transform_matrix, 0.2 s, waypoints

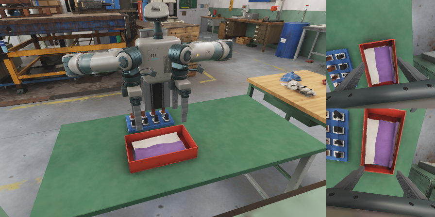R 668 -261 222, 1 0 -100, 100 0 1, 106. L 668 -72 222, 1 0 -100, 100 0 1, 105. Base. Camera 1317 -317 653, -83 22 -51, 27 96 -3
right matrix: 0.002 1.000 0.009 0.668 1.000 -0.002 0.002 -0.261 0.002 0.009 -1.000 0.222; gripper: 0.106
left matrix: 0.002 1.000 0.006 0.668 1.000 -0.002 -0.002 -0.072 -0.002 0.006 -1.000 0.222; gripper: 0.105
base: 0.000 0.000 0.000

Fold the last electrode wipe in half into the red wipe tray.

right matrix: 0.002 1.000 -0.004 0.638 1.000 -0.002 0.002 -0.262 0.002 -0.004 -1.000 0.245; gripper: 0.118
left matrix: 0.002 1.000 -0.005 0.638 1.000 -0.002 -0.002 -0.071 -0.002 -0.005 -1.000 0.247; gripper: 0.117
